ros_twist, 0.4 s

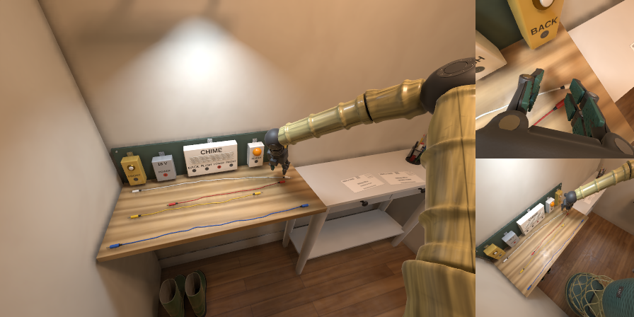R 810 -416 71, 30 -35 -89, -76 -65 0, 50. Camera 137 -23 638, 80 -21 -57, -25 -97 0

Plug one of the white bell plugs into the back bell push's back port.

twist: {linear: {x: -0.004, y: -0.004, z: -0.009}, angular: {x: 0.36, y: 0.18, z: -1.10}}
gripper: {position: 0.050}
